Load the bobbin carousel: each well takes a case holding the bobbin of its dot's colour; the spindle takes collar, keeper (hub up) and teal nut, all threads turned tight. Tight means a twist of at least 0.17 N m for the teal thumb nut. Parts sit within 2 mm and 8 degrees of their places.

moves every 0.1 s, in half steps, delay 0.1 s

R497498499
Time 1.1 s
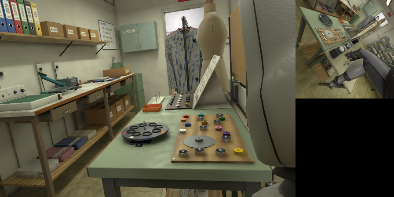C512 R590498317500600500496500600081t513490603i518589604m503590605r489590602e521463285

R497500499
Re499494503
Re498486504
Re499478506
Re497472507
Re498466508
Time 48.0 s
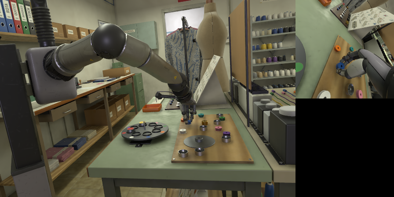C512 R535569458500600500554500584018t513524605i520554605m505554605r491534550e474490394

R493476433501514502500e459484465
R492482432501514502500e474440493
R493484426500516500500r500501498e484408515
R495484418498518501500e489400528
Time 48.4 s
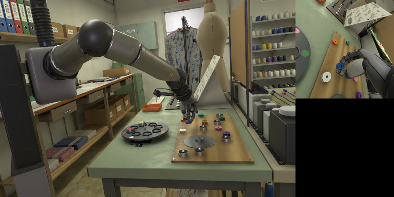C512 R533566447499600501561499580018t513524605i520554605m505554605r491535548e469483391

R498486411497518499500e490410532
R501486407497518499500e491426531
R499488397499520498500e490438530
R498488381499524498500e489450524
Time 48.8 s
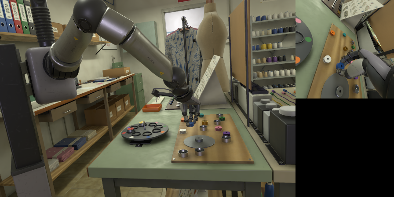C512 R533565433499600500567500574018t513524605i520554605m505554605r491536547e468472395

R497490372499526498500e490462518
R498494369499528498500e492478510
R499500378499528498500e495492503
R498508395499528498500e500502500
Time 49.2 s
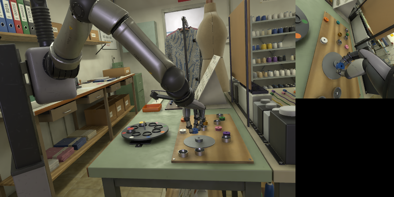C512 R532564410500600500579500562018t513524605i520554605m505554605r491536547e466465398

R495512418500526500500e504506500
R495512444500524500500e506506498
R497512466500520500500e504506500
R498506482
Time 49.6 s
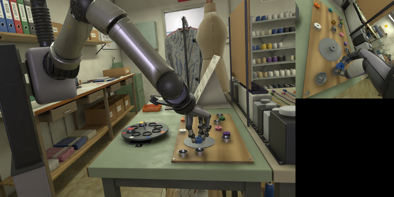C512 R531566399500600500586500551018t513524605i520554605m505554605r491536547e466466398

hold
hold
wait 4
R500498504
hold
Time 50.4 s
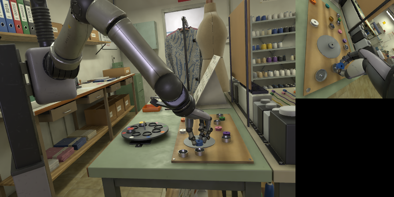C512 R531566397500600500588500548018t513524605i520554605m505554605r491536547e466466398

hold
hold
R500506500
R500516500t500514496i498493498r500501500e508512497
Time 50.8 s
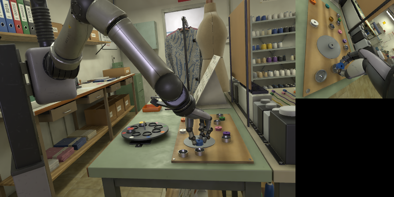C512 R531566398500600500588500548018t513524605i520554605m505554605r491536547e466466398

R498522501m501494498e511516498
R498522501i498492498e512516500
R498518501e510512501
R498514501t501511497i499494498m500495498e510510501
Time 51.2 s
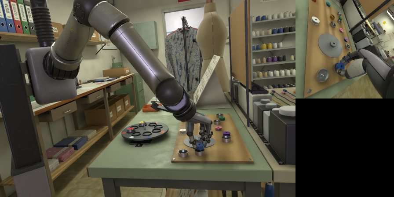C512 R531570397500600500588500548018t512524605i519554605m506555605r491537547e468468398

R499508503t500504499i500498499m500498499e507508500
R499504503t500499500i500501500m500501500e503504501
Rt500498500i500502500m500502500e503504501
Rt500497500i500503500m500503500
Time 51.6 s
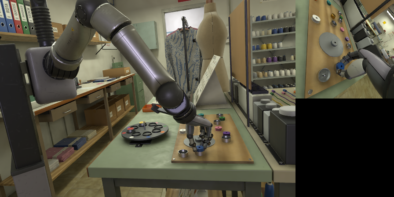C512 R531571398500600500588500548021t512522605i520556605m506556605r491537547e469469398

Rt500496500i500505500m500505500
Rt500495500i500505500m499506500r500498503
Rt500497500r500498505
Rm500502500r500498506
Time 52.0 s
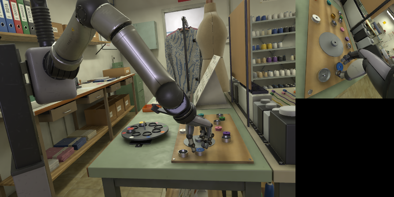C512 R531571398500600500588500548030t512518605i520561605m505561605r491535549e469469398

Rr500499505
Rt500497500i500503500m500502500
R499504503r500500502
R501508502e507508503
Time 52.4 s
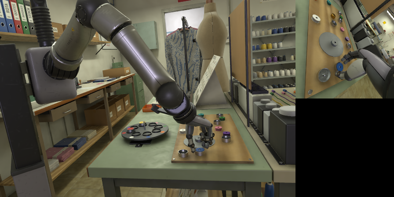C512 R532572398500600500588500548036t512515605i520564605m505563605r491534555e469469398

R501510502e510508505
R500508500t501506500i500496500m500496500e510508505
R498506501i500490500m500490500e508504505
Rt500506500i500495500m500495500
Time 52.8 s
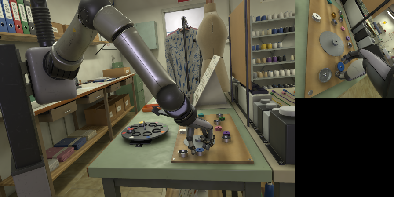C512 R532573398500600500588500548029t513519605i520560605m505560605r491534555e470470398

Rt500505500i500495500m500495500
Rt500504499i500499499m500499499
Rt501509498i500496499m500496499r500500499
Rt501514496i499494498m500494497r500500497
Rt501514496i499493498
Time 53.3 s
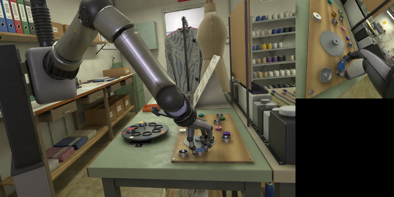C512 R532574398500600500588500548024t513521605i520557605m505557605r491534555e471470399

R499496503t501514496i499492498m500493497
R498488501m500493498r500500498
R498476504r500500498e501480516
R485466514500494500500r500500498e500466526
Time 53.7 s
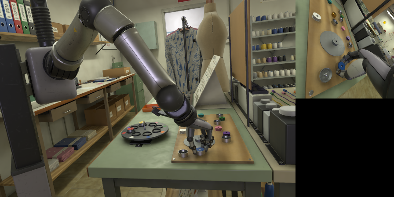C512 R532573398500600500588500548023t513522604i520557605m505557605r491534552e470469399

R470460531500486500500e499454536
R449460554500478500500r500501498e497444547
R432462572500472500500e496438562
R414466588500470500500e500436578
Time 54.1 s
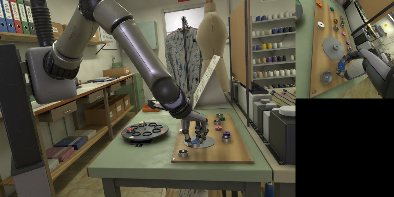C512 R527567403500600500583500555023t513522604i520557605m505557605r491535549e470461406

R402470600500468500500r500501498e504440597
R395478607500466500500e506448603
R391484609500464500500e496456583
R399492602500462500500e491468557
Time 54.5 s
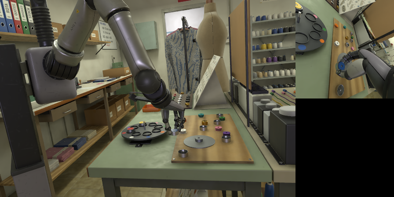C512 R511562419500600500572500570023t513522604i520557605m505557605r491536547e470451421

R408500591501464502500e498480553
R423506577501464502500e506492543
R439512560501468502500e509500530
R457512544500472500500
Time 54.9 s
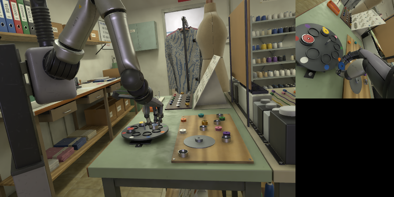C512 R498562433500600500558500581023t513522604i520557605m505557605r491536547e470448428

R470512528500476500500
R484508515500484500500
R491504508
R496500505501496502500
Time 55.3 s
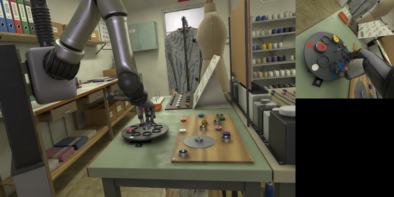C512 R492564438500600500545500589023t513522604i520557605m505557605r491536547e471449429

hold
hold
hold
R499506503
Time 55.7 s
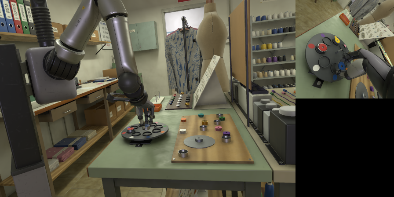C512 R492564439500600500544500590023t513522604i520557605m505557605r491536547e471449429

R499516503
R499522503
R501522502
R500518500
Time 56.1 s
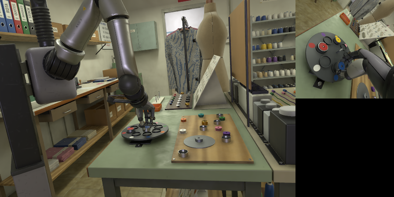C512 R492567439500600500544500590023t513522604i520557605m505557605r491536547e473452427

R499514503t501510498i499494499m500495499e506512480
Rt500503500i500498500m500498500
Rt500499500i500501500m500501500
Rt500498500i500502500m500502500
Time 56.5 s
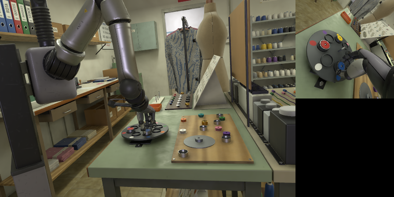C512 R492569439500600500544500590024t513520605i520557605m505557605r491536547e474453425

R498500501t500498500i500504500m500504500
Rt500498500m500504500
hold
Rt500498500r500499502
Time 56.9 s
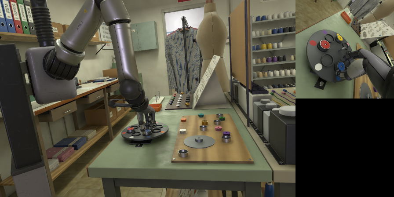C512 R492570439500600500544500590031t513518605i520561605m505561605r491536547e474453425

Ri500501500m500501500r500499504
Rr500499504
hold
R498488501
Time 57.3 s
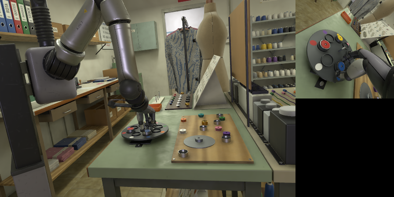C512 R492570439500600500544500590033t513517605i520562605m505562605r491534551e474453425

R503478501
R522472498499506498500r500500502
R546470494499510498500r500499503
R575474488500516500500
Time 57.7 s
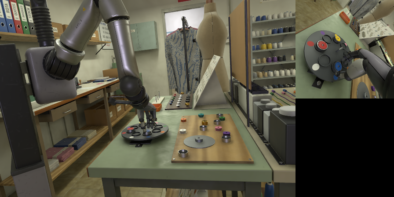C512 R495566438500600500547500588033t513516605i520562605m505562605r491534553e472451427

R599478485500518500500r500500502
R622484480500522500500
R637488477500524500500r500500501e536532522
R646492476500526500500e543544523
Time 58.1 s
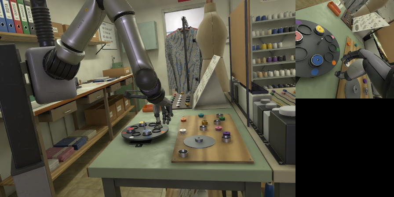C512 R514563435499600500556500583033t513516605i520562605m505562605r491534555e475453430

R649496474499528498500e547552522
R650500476499528498500e549562518
R649504474499528498500e551572517
R639510476501528497500e549578514
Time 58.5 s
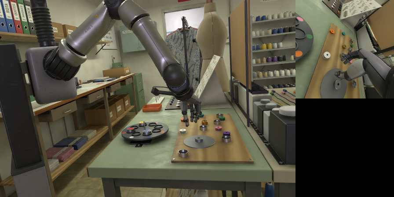C512 R535563431499600500567501574033t513516605i520562605m505562605r491534555e481459433

R624512479501528497500
R601516484501526497500
R580516487499524498500
R556516491499522498500
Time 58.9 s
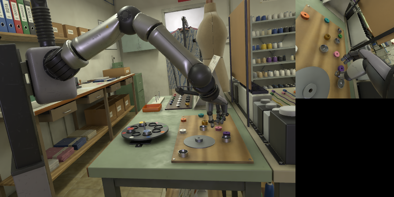C512 R555565427499600500577501563033t513516605i520562605m505562605r491534555e489472436

R536512494499518498500
R519508497501512497500
hold
hold
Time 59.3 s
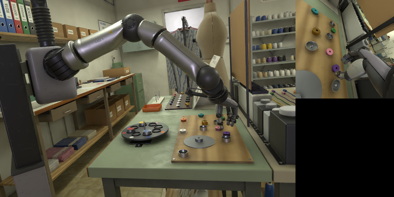C512 R562568426500600500583500556033t513516605i520562605m505562605r491534555e491478436

hold
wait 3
R496496500
hold
hold
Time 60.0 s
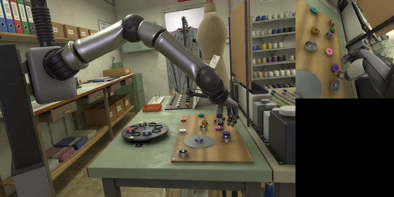C512 R562568426500600500583500555033t513516605i520562605m505562605r491534555e491478436

R497498499
hold
hold
R498508501
R498518501
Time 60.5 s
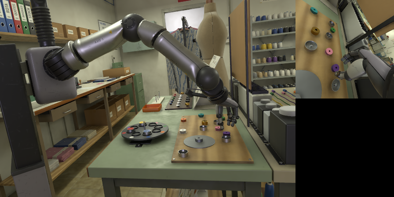C512 R562568426500600500583500555033t513516605i520562605m505562605r491534555e491478436

R498526501
R498526501
R497524499
R497518502
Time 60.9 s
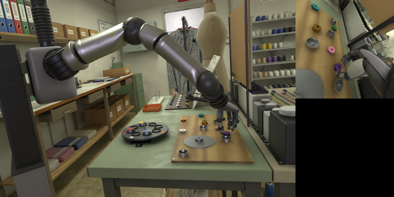C512 R562572426500600500583500555033t513516605i520562605m505562605r491534555e492481435

R497510502
hold
hold
Rt500505500i499496500m500496500
Rt500509500i499491500m500491500
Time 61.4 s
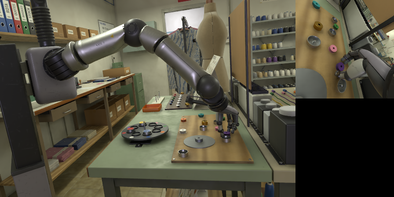C512 R562574426500600500583500555033t513517605i520562605m505562605r491534555e492482435

Rt500506499i499498500m500498500
Rt500503500i500497500m500498500
Rm500499500
Rt500505499i500496499m500496499r500500499
